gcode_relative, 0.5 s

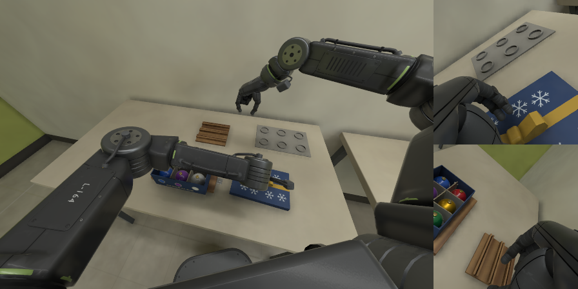R 526 -193 229, -2 -2 -100, 53 85 -3, 18, tips 13 18 105, 13 61 105, 5 36 62, -8 34 56, -18 33 50. L 351 -228 57, -10 -19 -98, -89 46 0, 38, tips 13 -14 105, 20 -64 105, 5 -64 105, -8 -34 56, -18 -33 50. Base. Camera 131 -16 527, 65 -12 -75, -18 -98 0

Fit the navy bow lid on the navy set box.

T1 G91 G1 X0.0 Y0.0 Z0.0 A0.0 B0.0 C0.0 S18.2
T2 G91 G1 X1.4 Y1.3 Z-16.9 A0.0 B0.0 C0.0 S25.5
T2 M100 (thumb) 0.0 -6.9 0.2
T2 M100 (index) -0.2 6.9 -0.2
T2 M100 (middle) 0.0 5.3 -0.4
